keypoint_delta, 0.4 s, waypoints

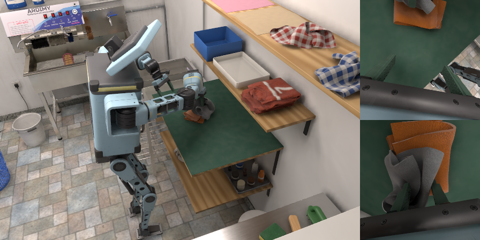R 63 1142 1539, 14 99 -7, -89 16 42, 41. L -135 1096 1602, 45 85 -29, -54 0 -84, 101. Base. Camera 2092, -3 64 77, 100 5 0

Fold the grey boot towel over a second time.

R502494499490516505431492532 L500500500 B500500500
